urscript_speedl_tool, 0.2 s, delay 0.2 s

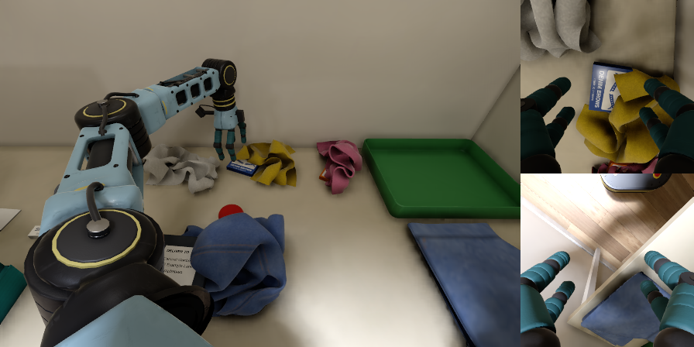R 351 358 -12, 0 100 0, -65 0 76, 76, tips 19 -46 131, 19 46 131, -19 46 131, -19 -46 131. L -83 461 630, 9 100 -3, 27 0 96, 75, tips 18 46 131, 19 -46 131, -19 -46 131, -19 46 132. Base. Head 50 42. Camera 1318, 0 67 74, 100 0 0

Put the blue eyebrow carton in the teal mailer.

speedl(in_tool([-0.002, 0.001, 0.001, 0.00, 0.00, 0.00]), a=5) # right
rq_move(80) # right
set_thumb([0.000, 0.000, 0.000]) # right
set_index([0.000, 0.000, 0.000]) # right
set_middle([0.000, 0.000, 0.000]) # right
set_ring([0.000, 0.000, 0.000]) # right
speedl(in_tool([-0.008, 0.000, 0.095, 0.00, 0.00, 0.01]), a=5) # left
rq_move(84) # left
set_thumb([0.000, 0.000, 0.000]) # left
set_index([0.000, 0.000, 0.000]) # left
set_middle([0.000, 0.000, 0.000]) # left
set_ring([0.000, 0.000, 0.000]) # left
set_base([0.000, 0.000, 0.00])
set_head([0.00, 0.00])
